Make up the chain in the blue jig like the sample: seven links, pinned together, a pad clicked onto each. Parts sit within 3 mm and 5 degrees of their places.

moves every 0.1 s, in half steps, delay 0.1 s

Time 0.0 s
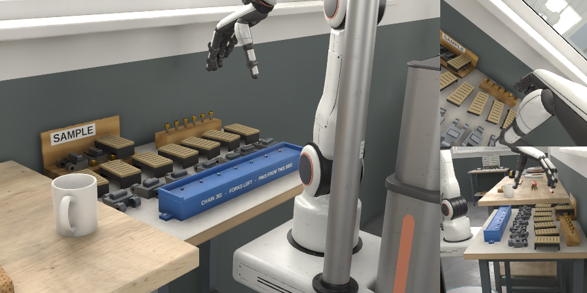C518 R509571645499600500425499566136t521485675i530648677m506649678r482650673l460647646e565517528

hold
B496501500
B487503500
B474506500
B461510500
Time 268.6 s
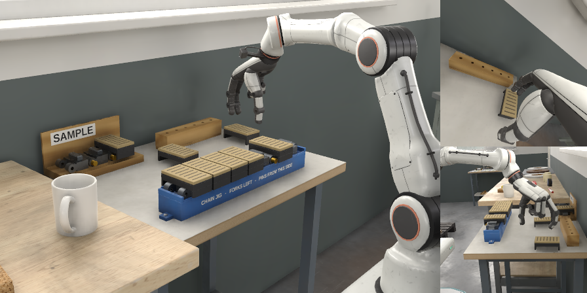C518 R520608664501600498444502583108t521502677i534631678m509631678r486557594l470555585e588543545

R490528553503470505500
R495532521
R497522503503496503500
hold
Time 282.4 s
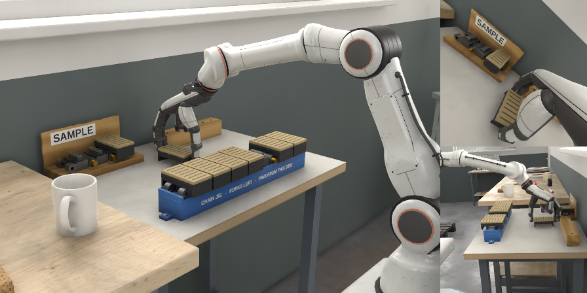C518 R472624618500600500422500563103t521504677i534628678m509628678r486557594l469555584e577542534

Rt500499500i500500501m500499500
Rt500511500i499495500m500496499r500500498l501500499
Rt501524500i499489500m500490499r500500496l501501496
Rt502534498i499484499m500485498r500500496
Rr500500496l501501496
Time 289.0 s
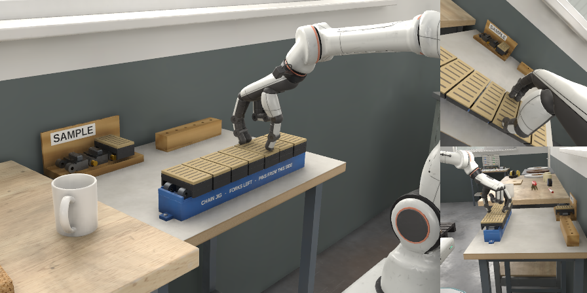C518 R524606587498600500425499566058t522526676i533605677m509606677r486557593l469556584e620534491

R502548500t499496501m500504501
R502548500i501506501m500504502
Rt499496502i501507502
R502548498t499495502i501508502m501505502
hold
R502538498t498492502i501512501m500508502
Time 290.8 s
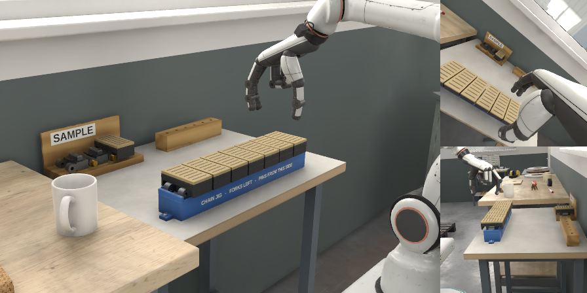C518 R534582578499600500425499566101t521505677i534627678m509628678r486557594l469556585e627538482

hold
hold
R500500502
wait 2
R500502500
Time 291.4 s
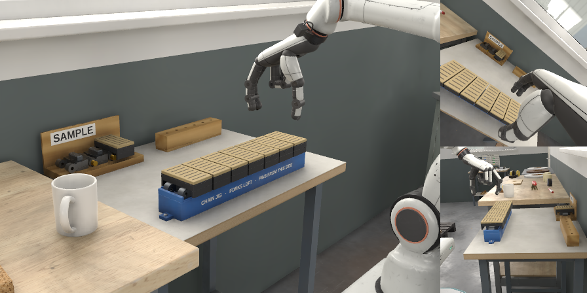C518 R534582578499600500425499566101t521505677i534627678m509628678r486557594l469556585e627537482

hold
R500500500
hold
hold
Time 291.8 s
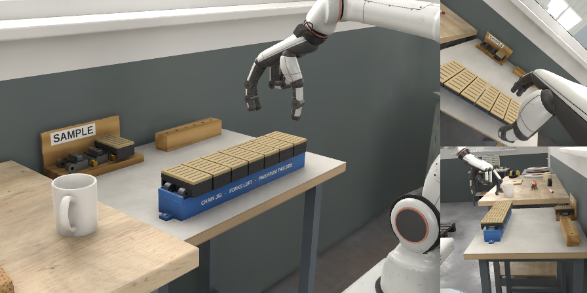C518 R534583578499600500425499566101t521505677i534627678m509628678r486557594l469556585e627537482

hold
hold
hold
hold
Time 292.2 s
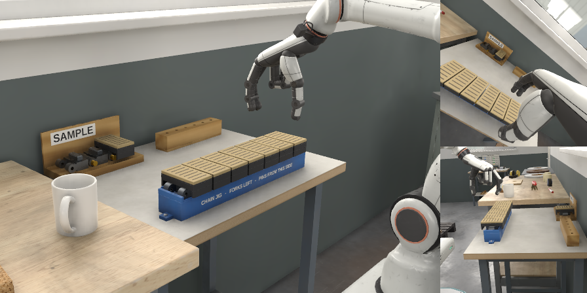C518 R534583578499600500425499566101t521505677i534627678m509628678r486557594l469556585e627537482

hold
hold
hold
hold
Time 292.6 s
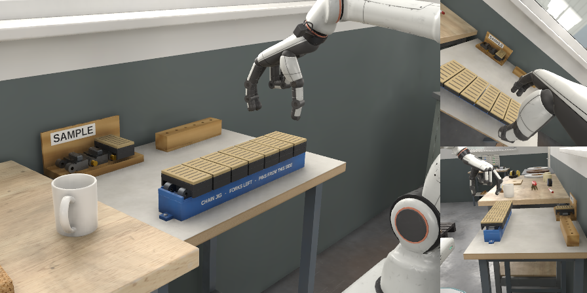C518 R534583578499600500425499566101t521505677i534627678m509628678r486557594l469556585e627537482

done
